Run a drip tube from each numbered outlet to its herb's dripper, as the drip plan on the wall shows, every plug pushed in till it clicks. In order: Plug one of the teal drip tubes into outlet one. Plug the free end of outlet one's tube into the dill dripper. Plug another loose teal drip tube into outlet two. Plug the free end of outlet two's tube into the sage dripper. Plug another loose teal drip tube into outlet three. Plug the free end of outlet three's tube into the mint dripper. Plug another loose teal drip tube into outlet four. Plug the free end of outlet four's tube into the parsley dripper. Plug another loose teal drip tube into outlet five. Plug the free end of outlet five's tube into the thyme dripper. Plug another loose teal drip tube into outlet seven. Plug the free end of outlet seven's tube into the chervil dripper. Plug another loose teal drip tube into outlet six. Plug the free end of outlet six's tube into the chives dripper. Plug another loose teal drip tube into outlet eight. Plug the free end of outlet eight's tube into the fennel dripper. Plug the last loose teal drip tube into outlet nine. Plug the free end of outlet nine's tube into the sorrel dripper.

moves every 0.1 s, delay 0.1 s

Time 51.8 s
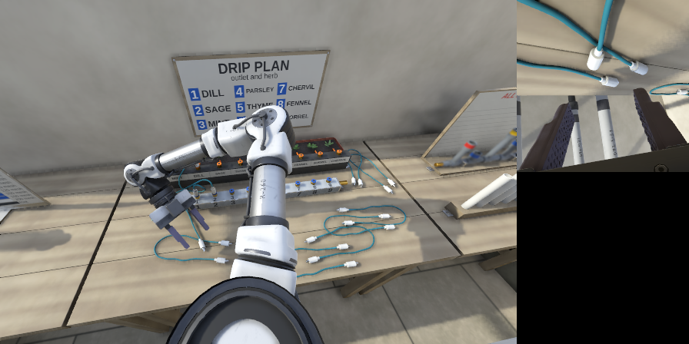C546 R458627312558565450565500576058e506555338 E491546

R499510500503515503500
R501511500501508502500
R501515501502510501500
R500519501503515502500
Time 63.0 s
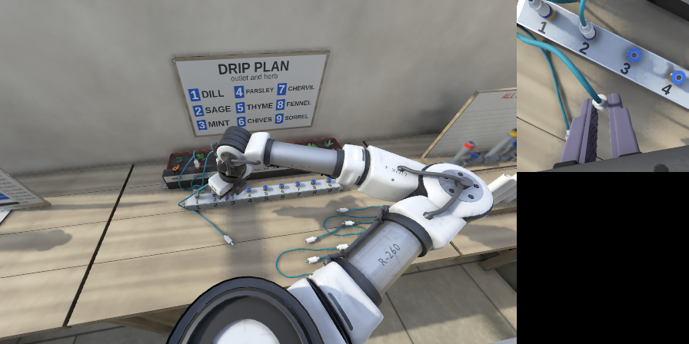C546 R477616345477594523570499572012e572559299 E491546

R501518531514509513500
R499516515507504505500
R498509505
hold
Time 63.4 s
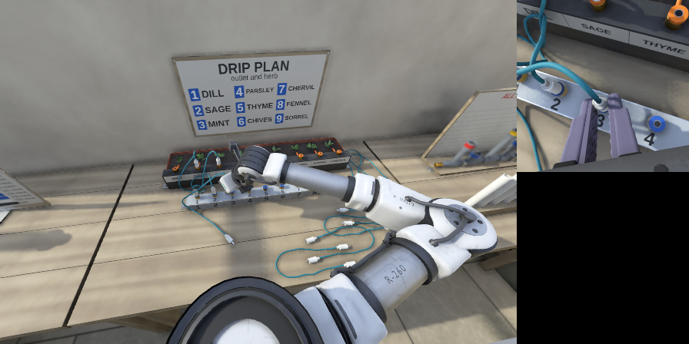C546 R477621356465583543577500563012e578572291 E491546

R500501499
hold
hold
hold
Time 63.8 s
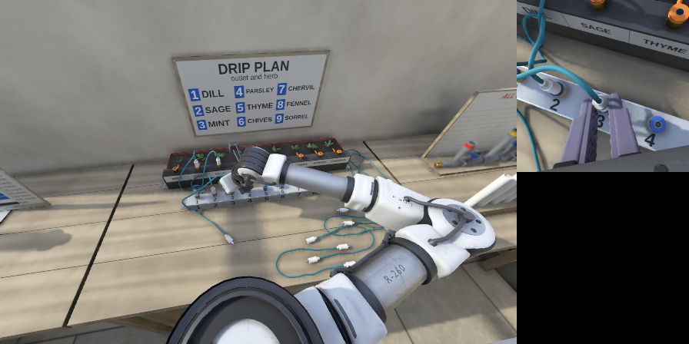C546 R477621356465584543577500563012e578572291 E491546

hold
hold
R499503500
R498505500
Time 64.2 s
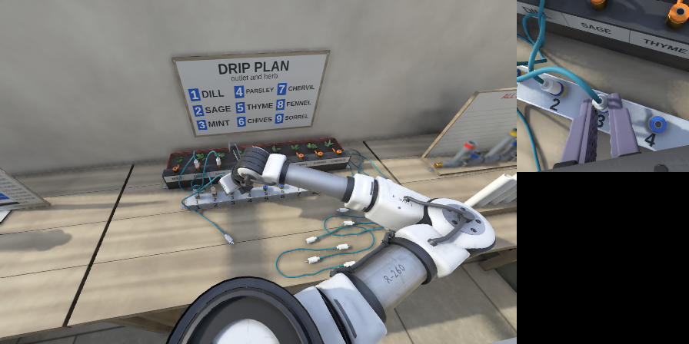C546 R477621356465584543577500563012e578572291 E491546

R499507500
R500508500
R500511500
R500515500500501500500
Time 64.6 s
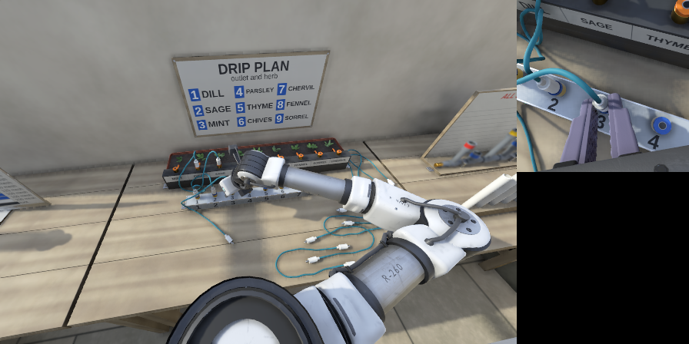C546 R477624356465583543577500564012e577574292 E491546

R500520500
R500523500
R500524500
R500519500
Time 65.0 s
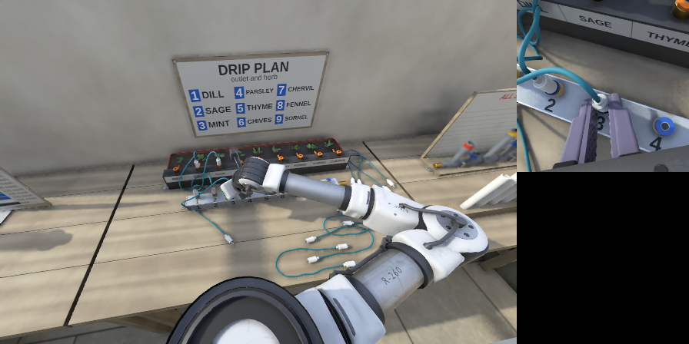C546 R477627357464581546578499563013e578576291 E491546

R500508500
R500500500
R500498500
hold
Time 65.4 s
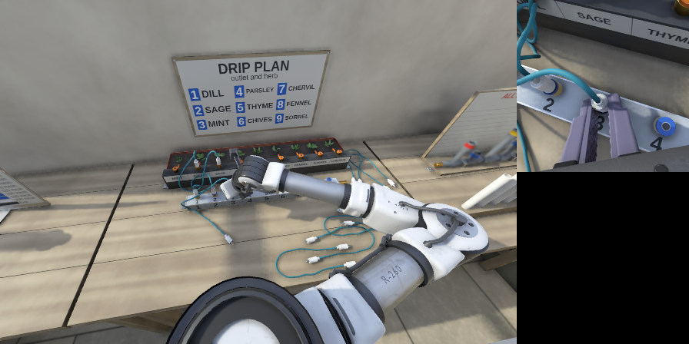C546 R477627356465583543578500563012e578575290 E491546

hold
R500498500500500500518
hold
hold
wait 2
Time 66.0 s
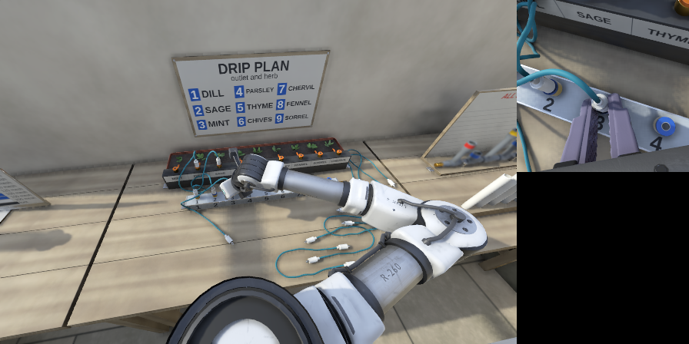C546 R477627356465584543578500563012e577575291 E491546

hold
hold
hold
hold
R505487493
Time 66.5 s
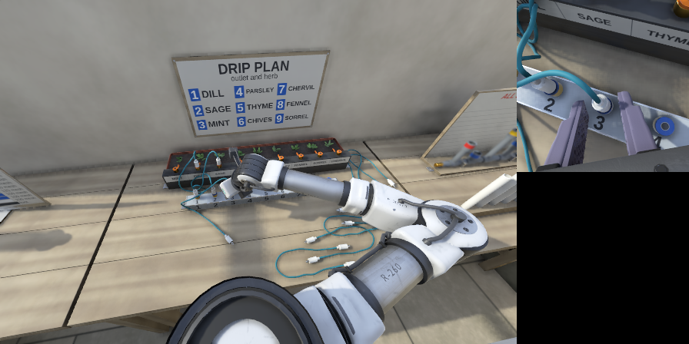C546 R477626356465583543578500563030e577574292 E491546

R509474485498500499500
R508467474487501490500e494458506
R502468464475501480503e475440532
R497478459468501474500
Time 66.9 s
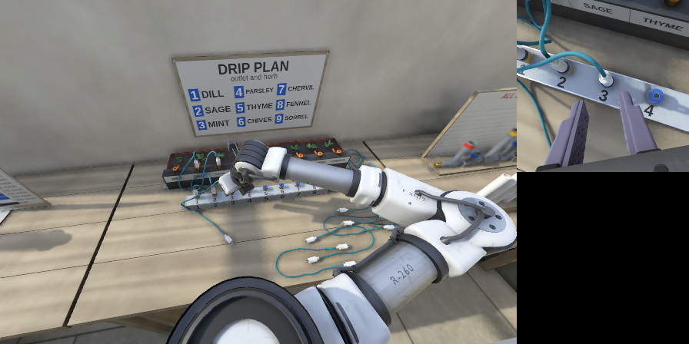C546 R480616348474591532579500562030e577565290 E491546

R496490457465502473500
R496500458464502473500
R496508459464502472500
R496518462463502472500
